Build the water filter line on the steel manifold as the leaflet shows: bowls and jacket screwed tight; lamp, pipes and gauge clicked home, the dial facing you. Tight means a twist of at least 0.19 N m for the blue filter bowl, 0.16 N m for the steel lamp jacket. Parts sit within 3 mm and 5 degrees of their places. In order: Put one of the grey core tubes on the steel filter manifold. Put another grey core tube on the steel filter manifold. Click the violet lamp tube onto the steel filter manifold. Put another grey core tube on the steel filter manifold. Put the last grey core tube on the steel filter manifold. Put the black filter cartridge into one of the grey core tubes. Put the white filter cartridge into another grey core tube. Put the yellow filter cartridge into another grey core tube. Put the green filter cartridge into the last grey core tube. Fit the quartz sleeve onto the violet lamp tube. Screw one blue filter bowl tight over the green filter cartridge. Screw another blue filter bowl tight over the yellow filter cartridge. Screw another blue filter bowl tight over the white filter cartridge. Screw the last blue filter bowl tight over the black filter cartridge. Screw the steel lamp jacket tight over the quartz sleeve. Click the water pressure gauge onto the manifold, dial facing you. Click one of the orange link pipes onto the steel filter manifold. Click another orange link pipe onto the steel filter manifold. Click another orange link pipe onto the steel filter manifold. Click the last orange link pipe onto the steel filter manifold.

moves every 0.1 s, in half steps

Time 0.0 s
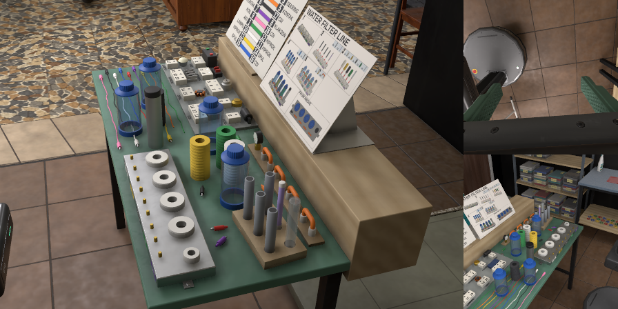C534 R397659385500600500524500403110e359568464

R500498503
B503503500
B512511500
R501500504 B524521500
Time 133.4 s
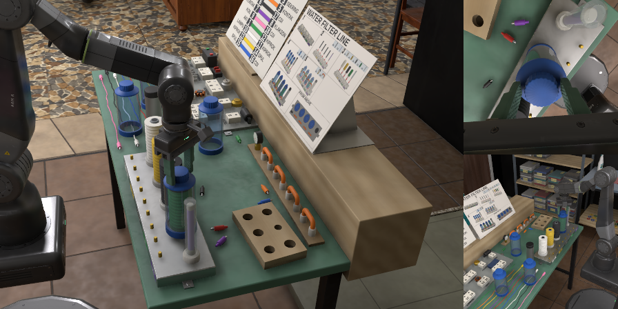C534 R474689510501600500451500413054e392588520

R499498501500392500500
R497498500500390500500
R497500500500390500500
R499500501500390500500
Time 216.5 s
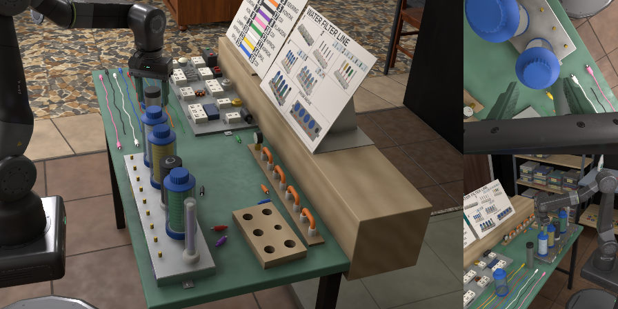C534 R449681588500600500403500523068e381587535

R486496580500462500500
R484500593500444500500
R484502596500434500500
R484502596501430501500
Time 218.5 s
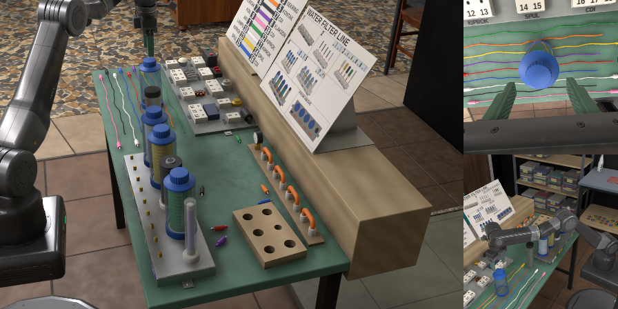C534 R433685682500600500531500405069e391625599

hold
hold
R500498497
hold
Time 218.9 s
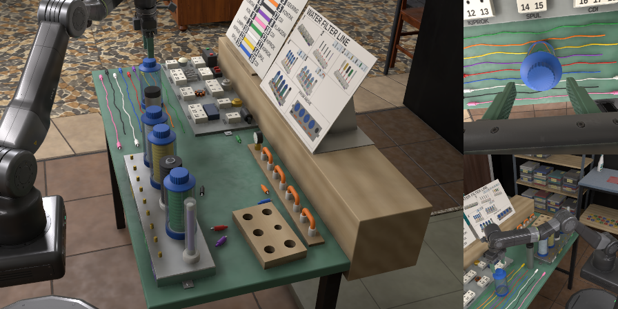C534 R433687683500600500530500405069e391626599

R499502499
R497512497
R497524497
R500534497
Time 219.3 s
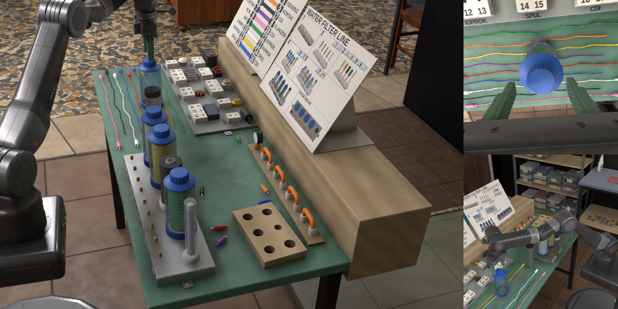C534 R433691683500600500530500405069e391626600

R500538497
R499532496
R497520497500498500500
R499508499
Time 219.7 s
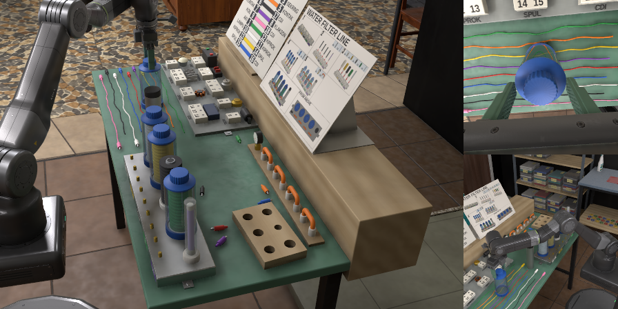C534 R433697683500600500531500405069e391627600

R499502499
hold
R499496499500500500466
hold
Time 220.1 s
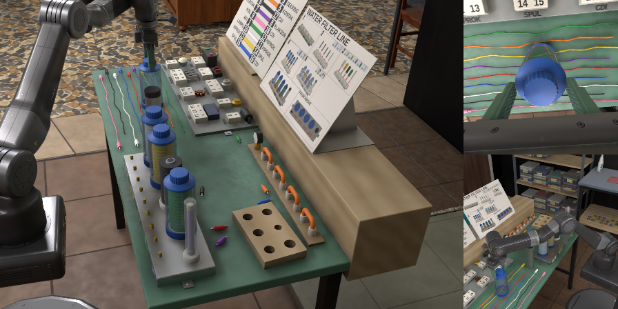C534 R433697683500600500531500405069e391627600

hold
R499498496
hold
hold
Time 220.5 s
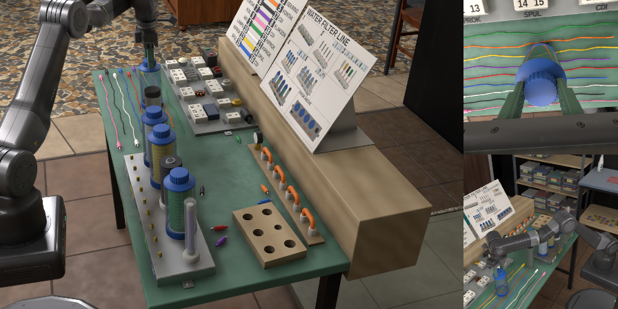C534 R433697683500600500531500405043e391627600

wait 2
R499482499500500500490
R499464499
R497442497
R499426496
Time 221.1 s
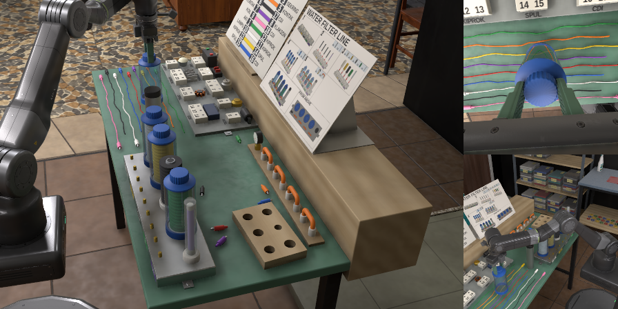C534 R433690683500600500531500405043e391626600

R499424496
R499430493
R501434486
R504436480
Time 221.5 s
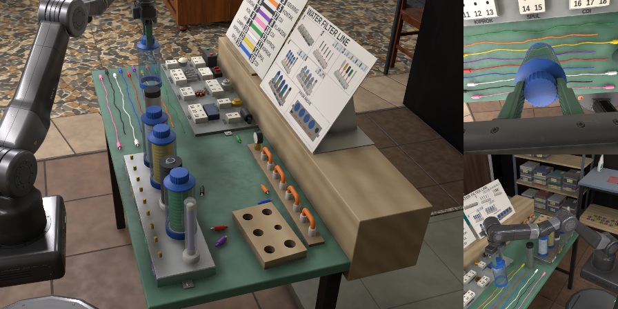C534 R433675681500600500531500405043e391625599

R506440473
R504442466500496500500
R508444455500488500500
R510444448500482500500
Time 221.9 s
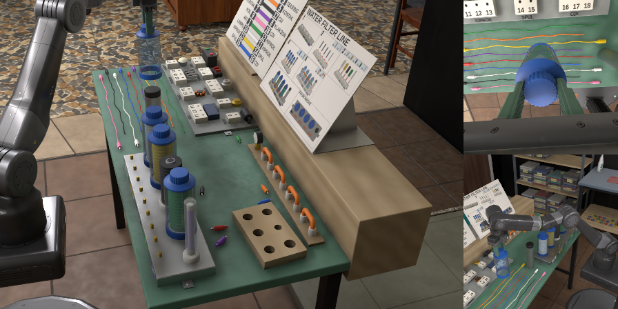C534 R435663675500600500535500406043e391620594

R510448442500474500500
R510456440500466500500
R512460433500458500500
R513460426500452500500
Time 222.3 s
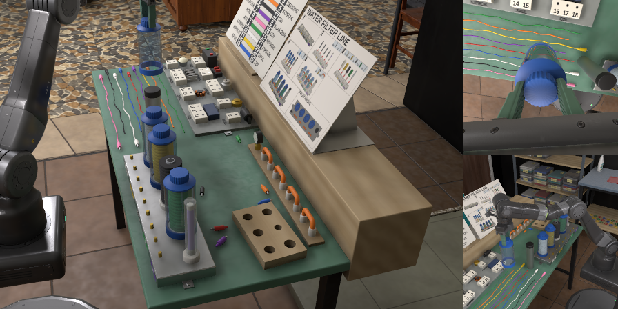C534 R438653662499600500558501418043e391610583

R515460416500444500500
R519462407500440500500
R520464400499436499500
R519468396499432499500
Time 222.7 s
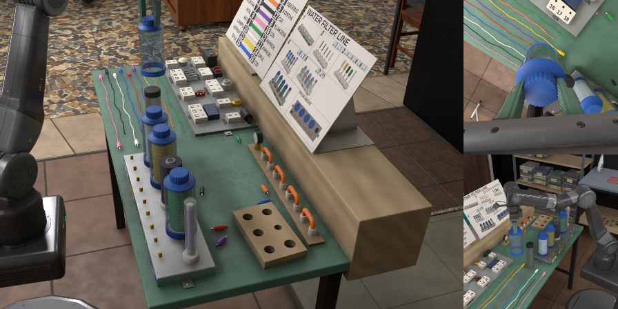C534 R442645642500600500588500452043e389599567

R519470393500432500500
R521470392500432500500
R522470393500432500500
R521472395499432499500
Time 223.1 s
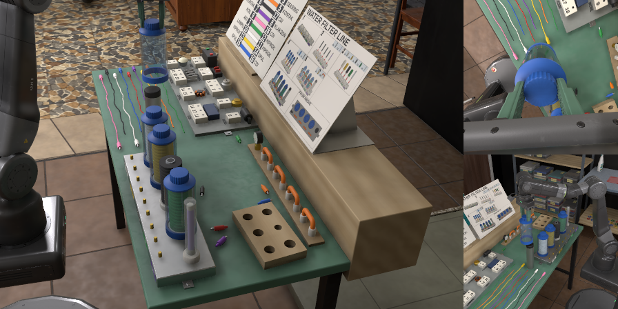C534 R447639619499600500600501502043e386591550

R522472393499430499500
R521470392500430500500
R521470392500432500500
R522472393499432499500
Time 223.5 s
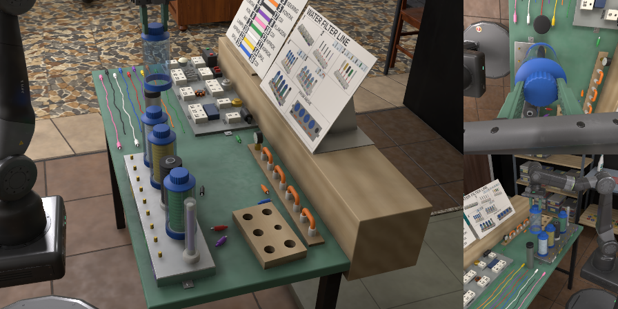C534 R452634596499600500585500553043e382587537

R522472393499430499500
R521472395499432499500
R520476398500434500500
R520480403499438501500
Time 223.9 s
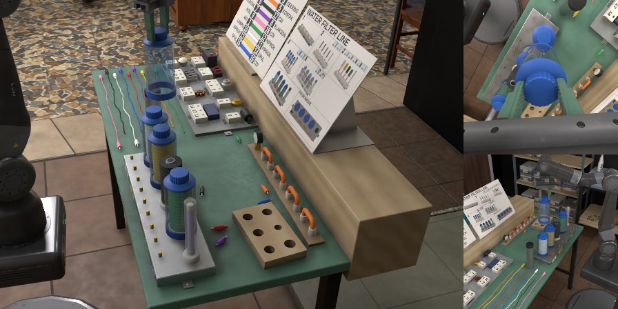C534 R457628573500600500548500588043e378586528

R520486409499442499500
R518492416499448499500
R516498423499458499500
R515504430500466500500
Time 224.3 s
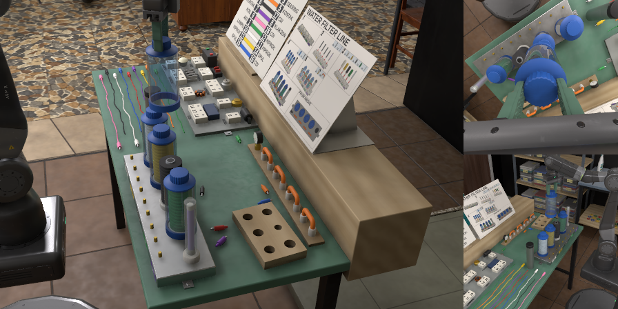C534 R461627554500600500511500599043e376585524

R513510437500474500500
R511516444499482499500
R508524452497490500500
R506528459499494501500
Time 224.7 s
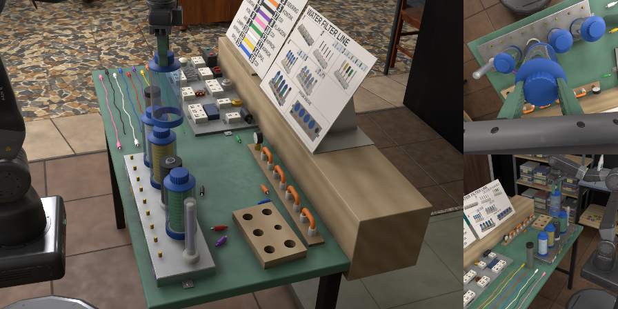C534 R464631542500600500496500600043e375585522

R507534466500498500500
R506540473
R502546479
R501550486
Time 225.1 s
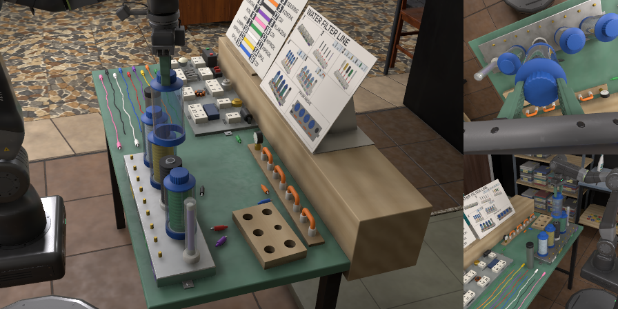C534 R466640535500600500495500600043e374585521

R499550493
R499544499
R499534499
R499524499
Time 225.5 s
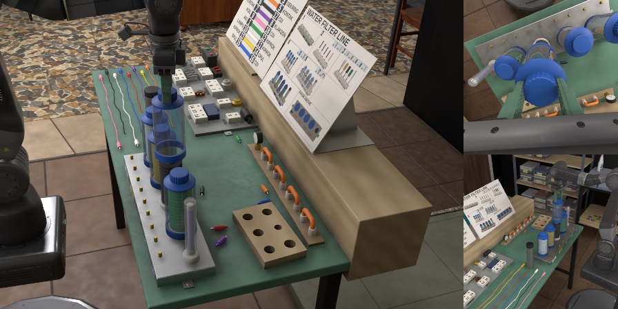C534 R466650534500600499495501600043e374585521

hold
hold
R499498501
hold
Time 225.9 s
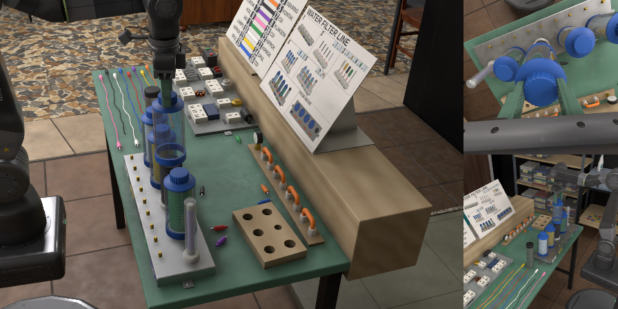C534 R466652535500600499495501600043e375585521

hold
hold
hold
R499500501
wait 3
R497508500
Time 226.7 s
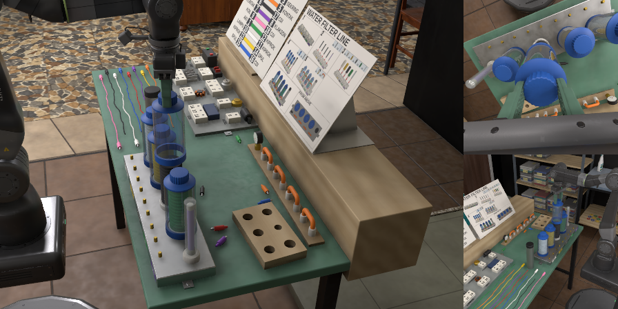C534 R466652535500600499495501600043e375585521

R497518500
R497528500
R497538500
R500554500
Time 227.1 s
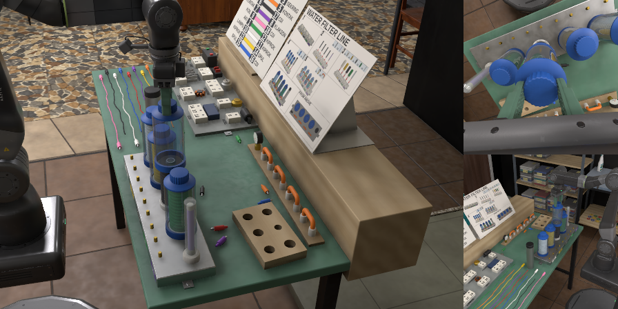C534 R465658535500600500495500600043e375585521

R500568500
R499574499
R497570500
R497560500
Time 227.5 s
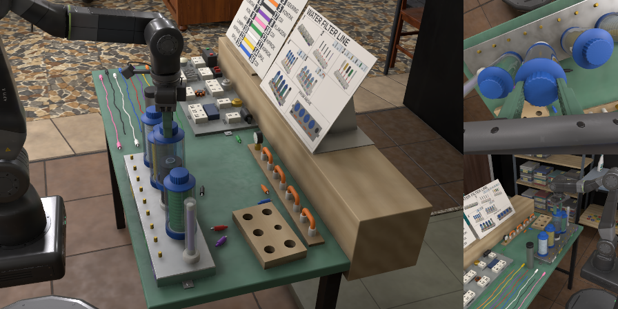C534 R465674535500600500495500600043e379585522

R500550500
R500538500
R497528500
R497522500
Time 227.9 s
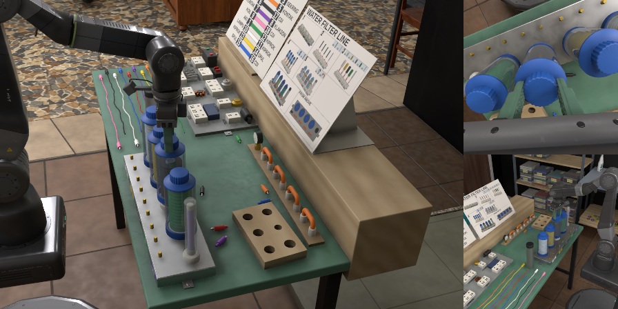C534 R465684535500600499495501600043e382586524

R499518499
R499514499
R500512500
hold
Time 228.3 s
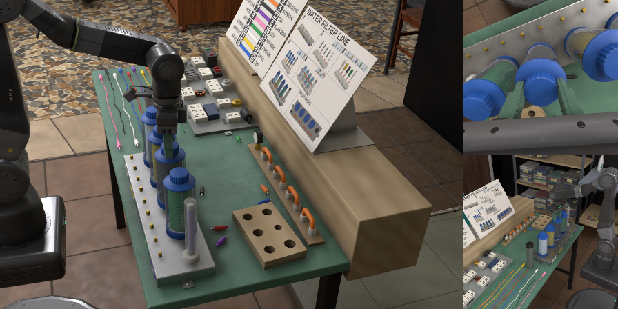C534 R465687535500600500495500600043e384586524

hold
R497502500500546500500
R499502501500592500500
R499502501500608500500
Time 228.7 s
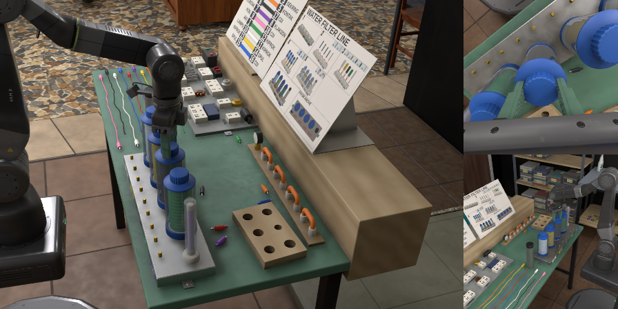C534 R465687535500600500528500596043e384586524

R499502501500608500500
R499502501500608500500
R499502501500610500500
R500502500500610500500
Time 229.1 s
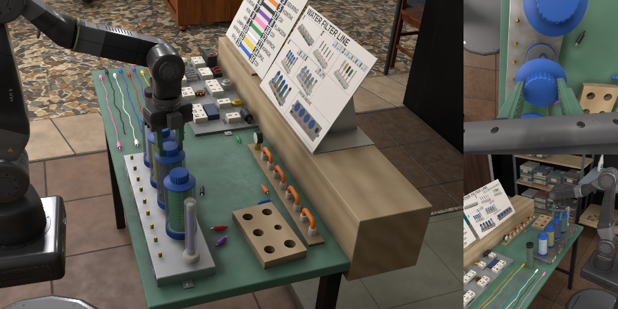C534 R466688535500600500590500545043e384586524

R500502500500610500500
R499502501500610500500
R499502501500610500500
R499502499500610500500
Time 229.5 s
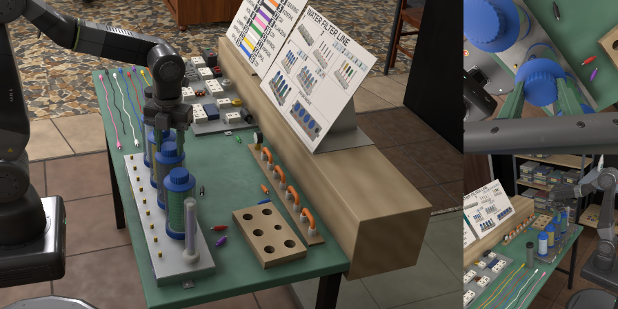C534 R466688535500600500593500464043e385586524

R499502499500610500500
R499500499500608500500
R497500500500608500500
R497500500500610500500
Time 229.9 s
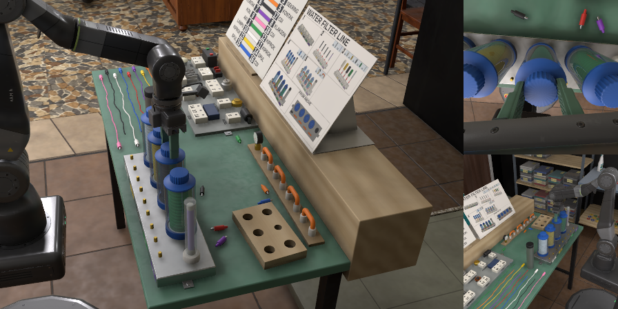C534 R466688535500600500537500407043e384586524

R497500500500610500500
R497500500500608500500
R497500500500608500500
R497500500500608500500
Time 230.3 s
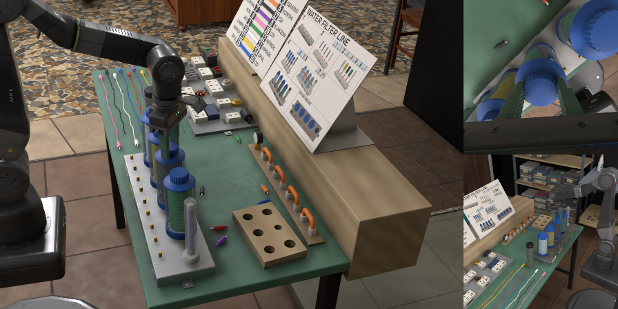C534 R466688535500600500456500410043e384586524

R497500500500608500500
R497500500500608500500
R497500500500608500500
R497500500500608500500
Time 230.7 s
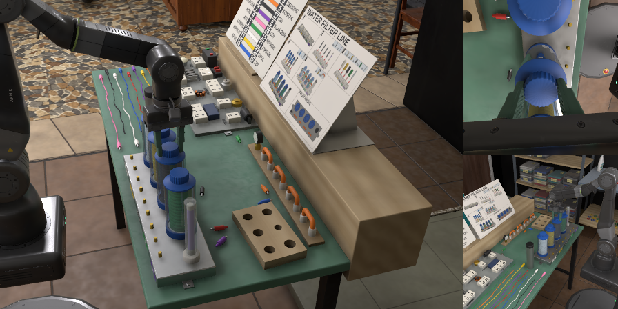C534 R466688535500600500404500472043e384586524

R497500500500608500500
R497500500500608500500
R497500500500608500500
R497500500500608500500
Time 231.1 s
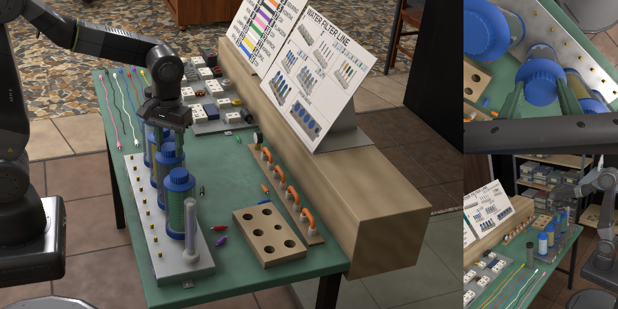C534 R466688535500600500414500551043e384586524

R497500500500600500500
R499500501500562500500
R499500501500522500500
hold
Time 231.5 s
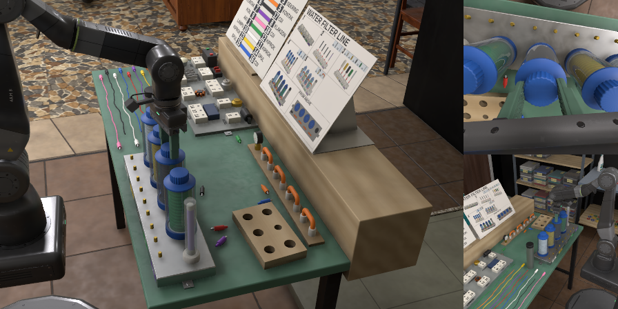C534 R466688535500600500448500585043e384586524

hold
R499500499500500500511
hold
hold
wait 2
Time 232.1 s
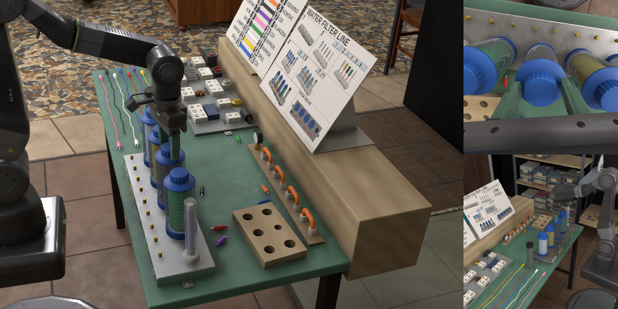C534 R465688535500600500448500586054e384586524

hold
R499500501500492500500
R499498501500454500500
R500498500500412500500
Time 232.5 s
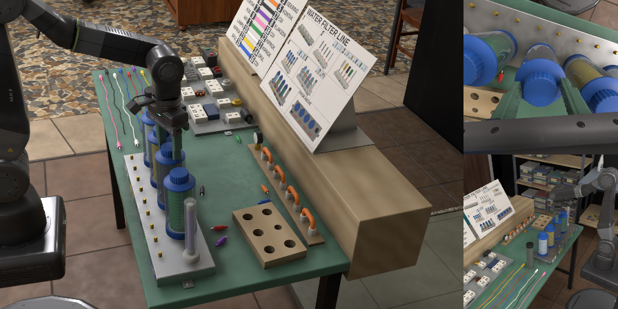C534 R465688535500600500429500570054e384586524

R500498500500394500500
R499500499500392500500
R499500499500390500500
R500500500500390500500
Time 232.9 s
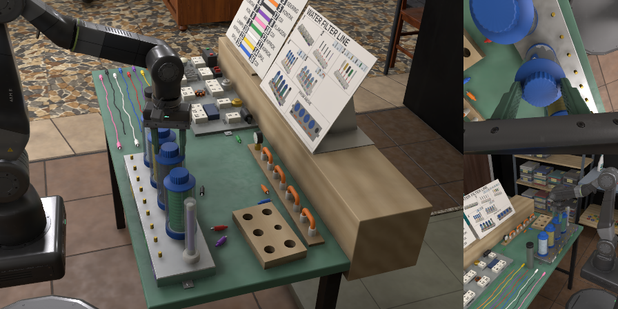C534 R466688535500600500400500495054e384586524

R500498500500390500500
R500498500500390500500
R500498500500392500500
R500500500500392500500
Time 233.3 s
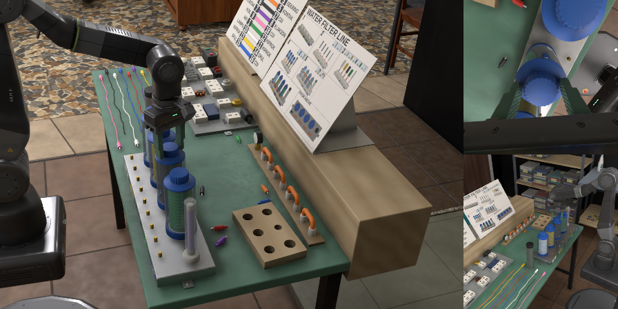C534 R466688535500600500437500423054e384586524

R499500501500390500500
R497500500500390500500
R499498499500390500500
R500498500500390500500
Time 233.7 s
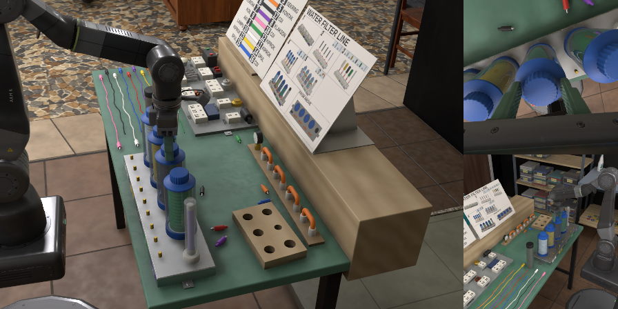C534 R466688535500600501516501401054e384586524

R499500501500390500500
R499500501500392500500
R499498499500392500500
R499498499500390500500
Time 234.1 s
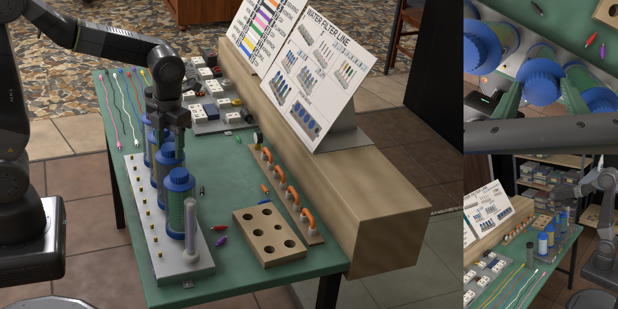C534 R466688535499600501584501445054e385586524

R497500500500390500500
R499500501500390500500
R500498500500390500500
R499498499499392499500
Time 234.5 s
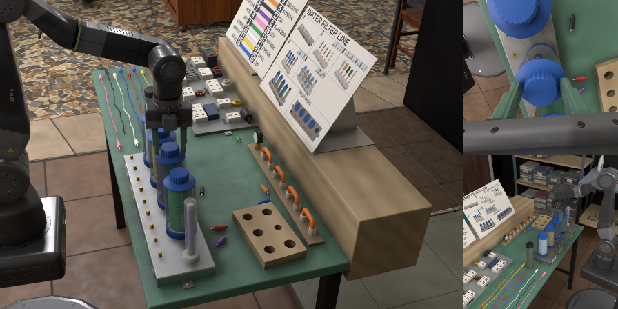C534 R466688535499600500597501526054e385586524

R499500499499392499500
R497500500500390500500
R499498501501390501500
R499498499503390500500
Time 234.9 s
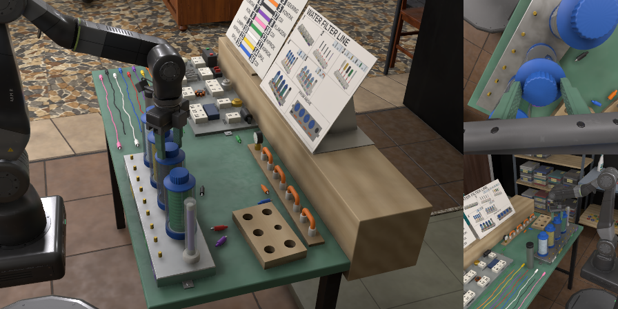C534 R466688535499600500546501589054e385586524

R499500499501390499500
R499500499500398500500
R500498500500438500500
R500498500500480500500
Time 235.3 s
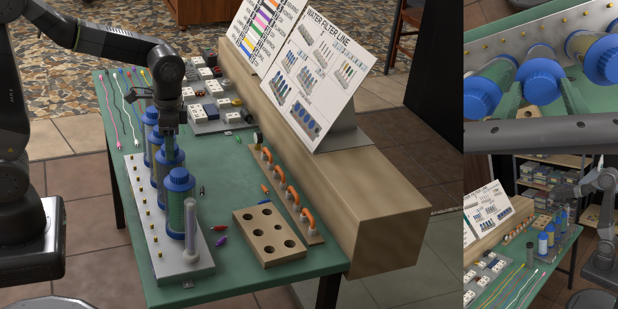C534 R466688535499600500488500599054e385586524

hold
R497500500500500500485
hold
hold
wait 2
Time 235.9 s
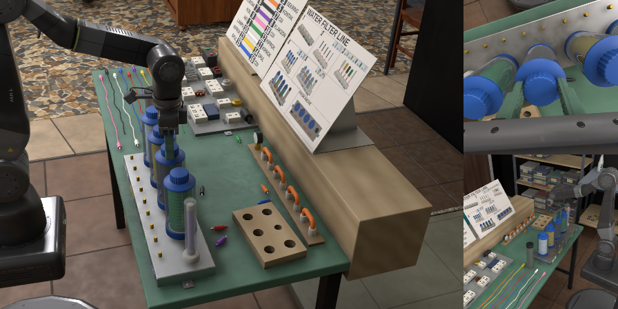C534 R465688535499600500488500599043e384586524

hold
R500498500500508500500
R500500500500546500494
R500500500501588499500
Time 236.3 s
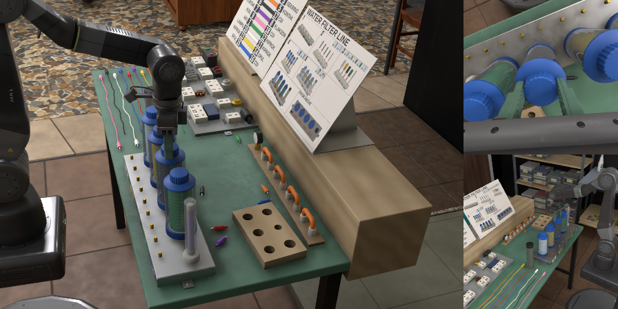C534 R465688535499600500503500600043e385586524

R500500500501606499500
R500500500500608500500
R500500500500610500500
R499500499500610500500
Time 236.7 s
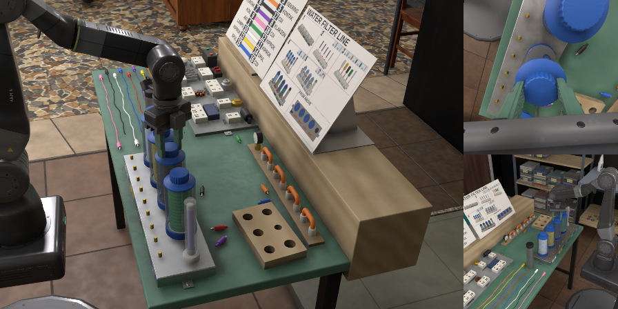C534 R465688535499600500575500566043e385586524

R499500499500610500500
R499500499500610500500
R499500499500608500500
R499500499500608500500
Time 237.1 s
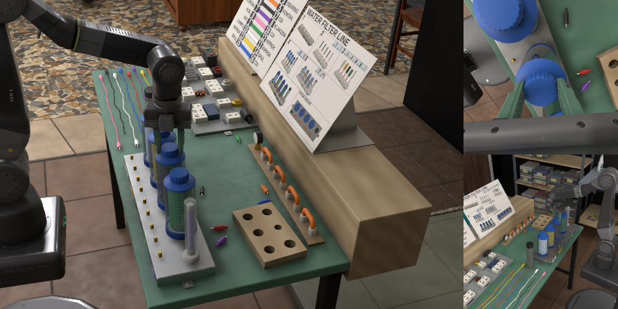C534 R466688535500600501599500488043e385586524

R499500499500610500500
R499500499500610500500
R499500499500610500500
R497500500500610500500
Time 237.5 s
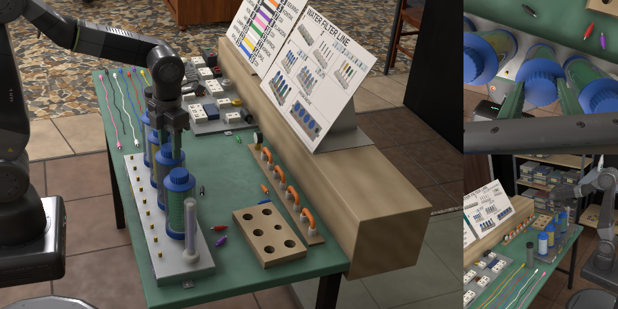C534 R466688535500600501558500418043e384586524

R497500500500608500500
R497500500500608500500
R497500500500610500500
R497500500500610500500
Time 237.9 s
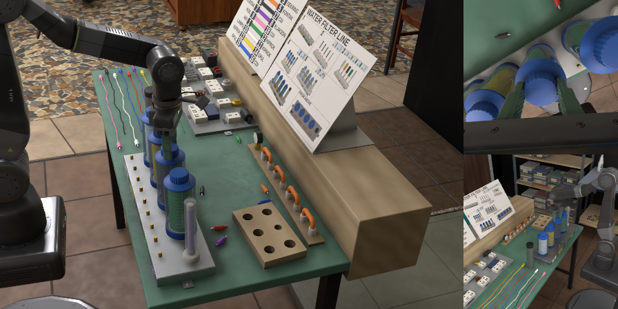C534 R466688535501600500478500402043e384586524

R497500500500610500500
R497500500500610500500
R497500500500610500500
R497500500500608500500
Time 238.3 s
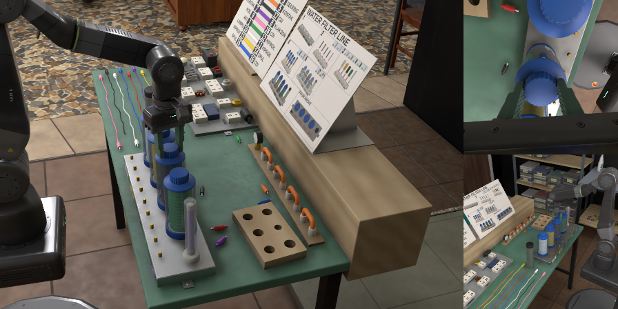C534 R466688535501600500413500451043e384586524

R499500501500608500500
R499500501500610500500
R499500501500610500500
R499500501500610500500
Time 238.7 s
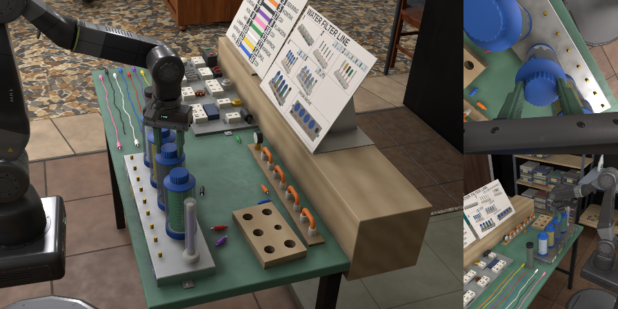C534 R466689535500600499405500532043e385586524

R499500501501610499500
R499500501501602499500
R499500501500562500500
R500498500500522500500
